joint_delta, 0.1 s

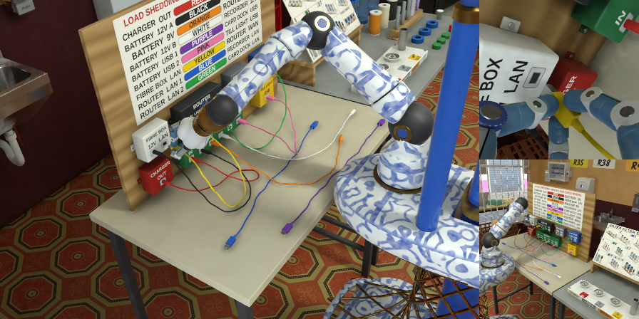R joints 2 49 66 98 80 -66 103, 594 321 187, 73 0 -69, -69 4 -73, 9, tips 0 -9 144, 12 6 146, -13 7 146. Torso joints 555. Base. Camera -273 1089 975, 52 -61 -60, -80 -60 -8

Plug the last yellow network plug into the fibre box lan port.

R488504486489481496506491t500501499i477496487m522496488 B500500500
